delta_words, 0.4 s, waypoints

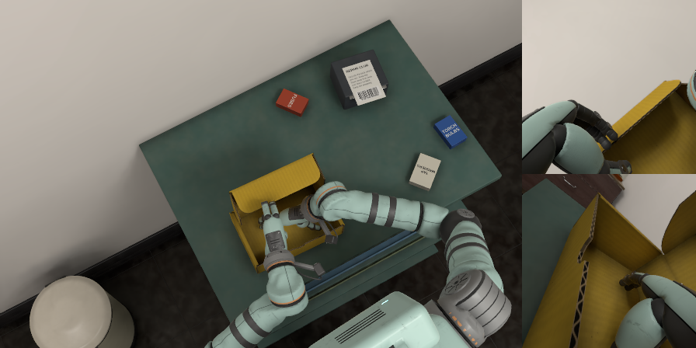R -13 1691 512, -2 100 0, -100 -2 5, 81, tips 15 -32 89, 18 110 90, 6 112 90. L -50 1492 485, -10 71 70, 26 70 -67, 25, tips 13 -20 104, 17 -59 105, 4 -56 104. Base. Camera 2469, -5 93 36, 100 5 0

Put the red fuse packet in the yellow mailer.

R left 3 up 18 away 11 tipaway 0t502507506i500500500m498494504 L left 33 up 24 near 38 tipnear 13 cw 5 tipright 3 open 1t500500500i500499500m500498501 B500500500
